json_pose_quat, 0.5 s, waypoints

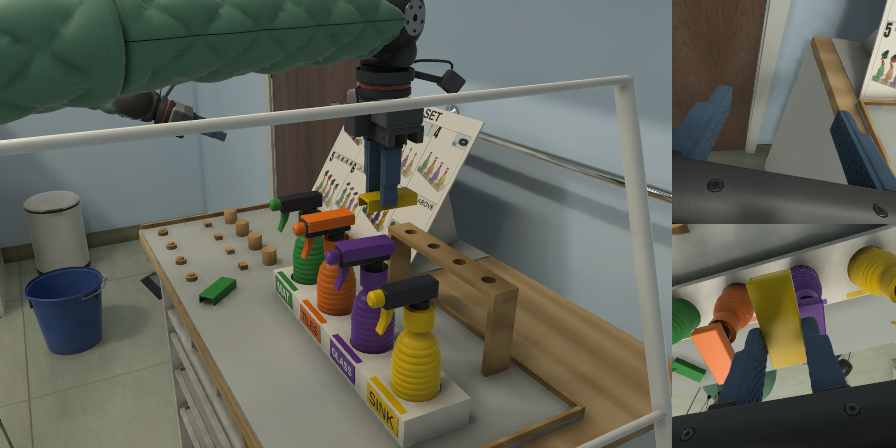R 894 -264 248, 0 0 -100, 29 -96 0, 28. L 647 503 148, 91 10 -40, 12 -99 1, 78. Base. Camera 751 -970 498, 11 92 -38, 99 -12 0
{"right": {"position": [0.894, -0.264, 0.248], "rotation": [0.000, -0.989, -0.148, -0.001], "gripper": 0.028}, "left": {"position": [0.647, 0.503, 0.148], "rotation": [0.029, -0.836, -0.050, -0.545], "gripper": 0.078}, "base": [0.000, 0.000, 0.000]}

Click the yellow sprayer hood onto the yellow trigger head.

{"right": {"position": [0.893, -0.350, 0.226], "rotation": [-0.002, -0.988, -0.157, 0.001], "gripper": 0.000}, "left": {"position": [0.646, 0.502, 0.149]}}
